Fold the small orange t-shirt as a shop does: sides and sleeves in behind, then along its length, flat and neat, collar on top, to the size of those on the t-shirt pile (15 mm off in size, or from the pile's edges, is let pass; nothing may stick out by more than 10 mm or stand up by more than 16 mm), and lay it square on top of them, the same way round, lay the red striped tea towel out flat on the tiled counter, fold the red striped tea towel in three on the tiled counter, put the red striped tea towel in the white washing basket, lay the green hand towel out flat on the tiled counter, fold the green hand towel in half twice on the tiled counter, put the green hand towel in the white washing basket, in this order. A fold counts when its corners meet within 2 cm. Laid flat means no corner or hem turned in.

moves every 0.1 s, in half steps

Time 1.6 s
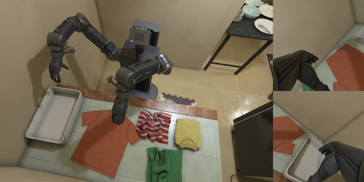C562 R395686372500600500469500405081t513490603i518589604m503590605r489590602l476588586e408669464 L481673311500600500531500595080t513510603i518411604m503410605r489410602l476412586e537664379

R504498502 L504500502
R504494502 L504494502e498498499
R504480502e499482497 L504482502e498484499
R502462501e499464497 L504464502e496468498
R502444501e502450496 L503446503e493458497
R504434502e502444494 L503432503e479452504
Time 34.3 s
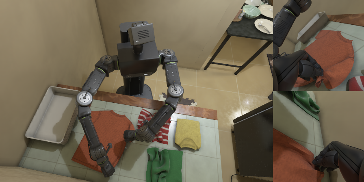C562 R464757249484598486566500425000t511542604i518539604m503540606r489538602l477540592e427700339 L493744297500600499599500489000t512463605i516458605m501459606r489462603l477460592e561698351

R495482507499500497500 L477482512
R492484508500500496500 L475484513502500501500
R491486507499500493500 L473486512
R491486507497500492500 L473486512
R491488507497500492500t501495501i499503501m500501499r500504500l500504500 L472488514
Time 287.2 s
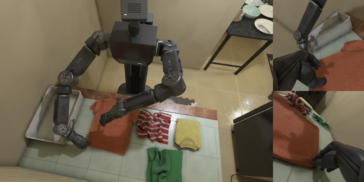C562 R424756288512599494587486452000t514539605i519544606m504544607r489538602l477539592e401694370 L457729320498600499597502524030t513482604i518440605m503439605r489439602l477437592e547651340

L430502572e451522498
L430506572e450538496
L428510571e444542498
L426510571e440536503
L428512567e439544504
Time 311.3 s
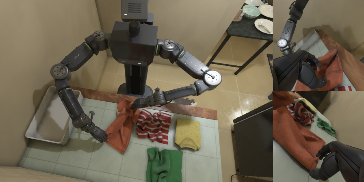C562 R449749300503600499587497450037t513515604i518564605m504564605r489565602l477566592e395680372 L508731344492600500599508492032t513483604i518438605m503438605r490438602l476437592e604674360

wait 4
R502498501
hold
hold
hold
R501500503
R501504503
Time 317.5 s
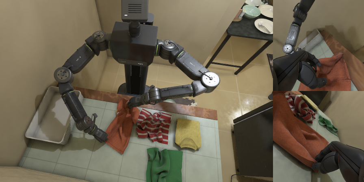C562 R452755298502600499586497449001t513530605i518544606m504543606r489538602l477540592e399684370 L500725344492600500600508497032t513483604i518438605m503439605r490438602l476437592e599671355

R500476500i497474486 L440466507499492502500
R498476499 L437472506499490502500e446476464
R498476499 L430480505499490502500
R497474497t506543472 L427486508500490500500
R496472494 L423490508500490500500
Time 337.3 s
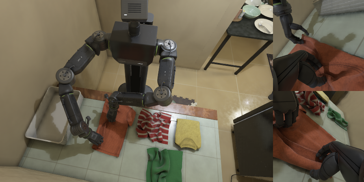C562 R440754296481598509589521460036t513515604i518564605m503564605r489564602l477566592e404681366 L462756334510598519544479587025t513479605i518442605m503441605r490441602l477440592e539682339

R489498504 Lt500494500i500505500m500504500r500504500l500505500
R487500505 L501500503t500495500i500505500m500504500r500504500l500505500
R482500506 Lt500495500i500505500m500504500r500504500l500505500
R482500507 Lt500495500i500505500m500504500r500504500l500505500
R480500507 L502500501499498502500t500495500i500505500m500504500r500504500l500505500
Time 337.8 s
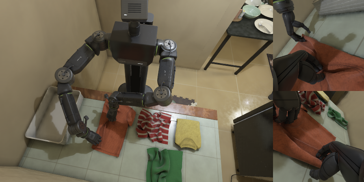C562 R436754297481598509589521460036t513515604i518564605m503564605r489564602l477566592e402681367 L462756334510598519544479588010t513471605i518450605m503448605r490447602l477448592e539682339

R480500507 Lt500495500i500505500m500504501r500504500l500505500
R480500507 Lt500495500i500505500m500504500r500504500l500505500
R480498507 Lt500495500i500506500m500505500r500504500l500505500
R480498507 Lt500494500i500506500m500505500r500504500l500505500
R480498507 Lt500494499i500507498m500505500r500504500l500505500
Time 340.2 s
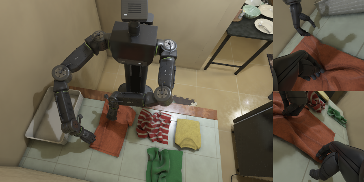C562 R427752299481598509589520460036t513515604i518564605m503564605r489564602l477566592e397680370 L462754333509598519543479588000t510453602i518461604m502460605r489462602l477460592e540681338

R497464501497502492500 L499484482
R500462500494502489500 L500490480
R504464500495504487500 L499498478
R507466499495504487500 L499504478t502510503i499497501m502499500r500496500l500496500
R511470496495504487500 L498510480t502511503
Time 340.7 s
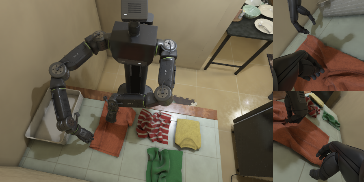C562 R427745298489599505590512457036t513515604i518564605m503564605r489564602l477566592e394678373 L461753328509598519543479588000t511454602i518460605m502459605r489461602l477459592e540680338

R513474495496502489500 L498512484
R512482498 L500510489t501504501i500502499
R506490501497500497500 Lt500503501
Lt500506501i501500500m499500500
Lt499506501
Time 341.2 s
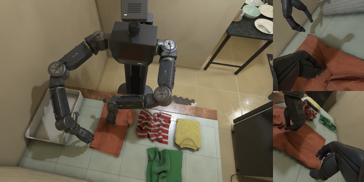C562 R429741297494600503590507456036t513515604i518564605m503564605r489564602l477566592e393678374 L461755326509598519543479588000t512456602i519459605m503459605r489458602l477456592e539682339

Lt499506501
Lt499504500i501499500
hold
Lt498504501
L499488508501506498500t498510502i502494502m500495501r500495501l498496501e494486499
L496474515503514497500t497523504i503482505m500482503r499483502l498486502
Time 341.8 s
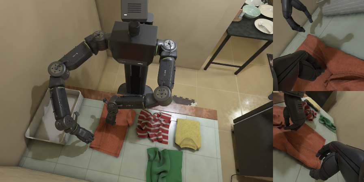C562 R429741297494600503590506456036t513515604i518564605m503564605r489564602l477566592e393678374 L460754327510598519544479587000t512458600i520458605m502458605r489455603l476453593e539681339

L491464520504520495500t497535503i502470504m499472502r500474500l499477501
L492460525507526494500t499530501i500475501m500479500r501481499l502478499
L492462529508528492500t501517499i499485498m501486498r501490499l502486498
L493466532509530493500i498493498r500494499l501493498
L495476533509532493500t501502501i498498499
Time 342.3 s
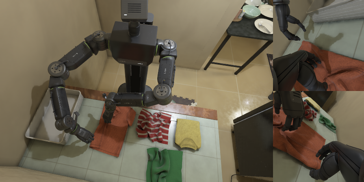C562 R429741297494600503590506456036t513515604i518564605m503564605r489564602l477566592e393678374 L459747332518596521559472576051t510493603i521428607m503430605r490431602l477428592e538676338

L495482533509534493500t501500501i498500499
L497486532510534491500r500499500
L500492530510534491500t501499500i499500499
L503500529508528492500
L505508528506522496500t502499501i499500500
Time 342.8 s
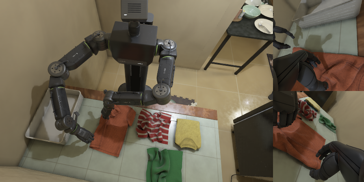C562 R429741297494600503590506456036t513515604i518564605m503564605r489564602l477566592e393678374 L458745338529593522573464558050t511492604i519429605m503429605r489429602l477427591e536675339

L509526525503514497500
L510546522t501500500e495524502
L508544517e495520502
hold
hold
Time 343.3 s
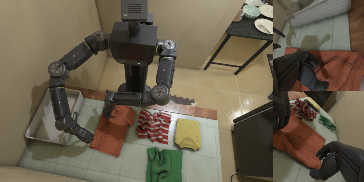C562 R429741297494600503590506456036t513515604i518564605m503564605r489564602l477566592e393678374 L459752341531593521575463554050t513492604i518429606m503429605r489429602l477427591e536678339

hold
hold
L510500507500498500500
L517500512500496500500
L525500517500494500500
L530500522502492501500
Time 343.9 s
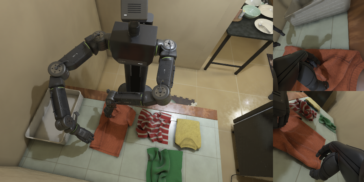C562 R429741297494600503590506456036t513515604i518564605m503564605r489564602l477566592e393678374 L461752343530593522574463556050t513492604i518429606m503429605r489429602l477427591e537678339

L533500525502492501500
L534502528500492500500
L533500529500492500500
L534500532500490500500
L535500535500490500500
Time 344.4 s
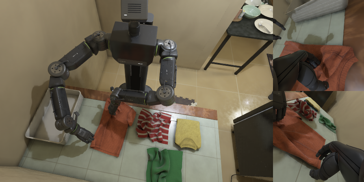C562 R429741297494600503590506456036t513515604i518564605m503564605r489564602l477566592e393678374 L468753348528593524571463560050t513492604i518429606m503429605r489429602l477427591e543678338

L538500538500490500500
L538500538500492500500e525496498
L536500537502492501500e522496499
L532500533503492499500
L527498529501492498500
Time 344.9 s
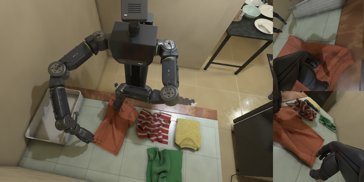C562 R429741297494600503590506456036t513515604i518564605m503564605r489564602l477566592e393678374 L475753356526593526567463565050t513492604i518429606m503429605r489429602l477427591e548678337

L523492523
L521482518
L517474512
L513472510
L508478506
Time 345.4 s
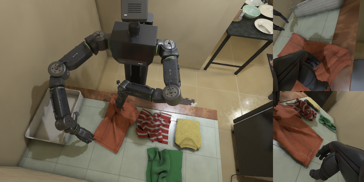C562 R429741297494600503590506456036t513515604i518564605m503564605r489564602l477566592e393678374 L479749359526593526565463566050t513492604i518429606m503429605r489429602l477427591e550676337

hold
hold
hold
hold
L512482503496506505500t500494500i500504500m500505500r500505500l500506500
L524466506492514509500
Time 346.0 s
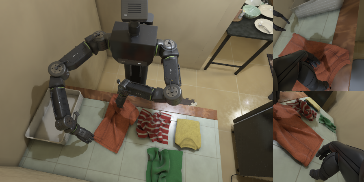C562 R429741297494600503590506456036t513515604i518564605m503564605r489564602l477566592e393678374 L479747359526593526566463566048t513491604i518430606m503430605r489430602l477429592e551674337

L534454506489520515500i500504500m500505500r500505500l500505500
L542450503486524518500t500500501i500500499m501500500r500503500l500502500
L547452496488528519500t500492499i500504499m501502499r500502500
L550454489490532518500t500499500i500503500m500502500e593466520
L556458487492536518500t500492499i500505500m500503500r500501500e605466530
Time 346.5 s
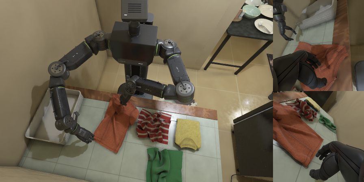C562 R429741297494600503590506456036t513515604i518564605m503564605r489564602l477566592e393678374 L487738358518597514580478555035t513483604i518435605m504435605r490435602l477434591e567668339

L559458484492538518500t501484496i499509499m500506499e612470539
L562460481494540519500t500502500i499500500m500501500
L564462477494540519500i500497500m500499500
L566468474495538517500
L565472471495538517500
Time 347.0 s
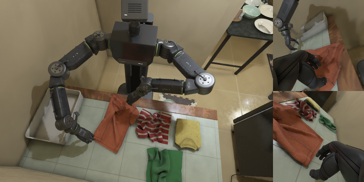C562 R429741297494600503590506456036t513515604i518564605m503564605r489564602l477566592e393678374 L500730354507600505595492530034t513483604i517437605m504437605r490436602l477434591e591663350

L563478470496536515500
L559484469496534515500
L555488467494530515500
L548492468494526513500
L533496479
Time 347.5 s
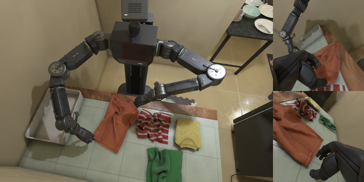C562 R429741297494600503590506456036t513515604i518564605m503564605r489564602l477566592e393678374 L511726347497600501600503509035t513485604i518437605m504437605r490436602l477434592e607664363

L517498492498510504500
hold
hold
hold
hold
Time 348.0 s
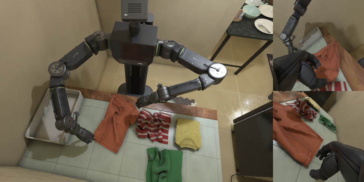C562 R429741297494600503590506456036t513515604i518564605m503564605r489564602l477566592e393678374 L514726345495600501600505503035t513485604i518437605m504437605r490436602l477434591e609665365

R516498518501500503500 L486506496t500495500i500504500m500504500r500505500l500506500
R530498532502498505500 L471512487
R543500547504496506500e487478510 L456518481499500497500i500504500m500504500r500505500l500506500e453492452
R548500555503496508500 L449522478t500496500i500504500m500504500r500505500l500505500e444492448
R550500561503494508500 L445528476m500504500r500505500l500505500
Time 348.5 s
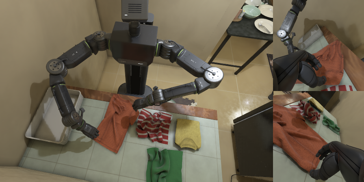C562 R436742304490599504590511458036t513515604i518564605m503564605r489564602l477566592e391675375 L507730342496600501600504503024t513479604i518442605m504443605r490443602l476442592e602665358

R551500563505494509500 L446534475498498499500t500497500i500503500m500504500r500505500l500505500
R551500563505494509500 L446540475t500497500i500503500m500504500r500505500l500505500
R549500562505494509500 L448542473498500499500t500497500i500503500m500504500r500505500l500505500
R546502561505494509500 L450546474499500497500t500496500i500503500m500504500r500505500l501505500
R539502560505494509500e503482497 L453548473t500496500i500503500m500504500r500505500l501505500
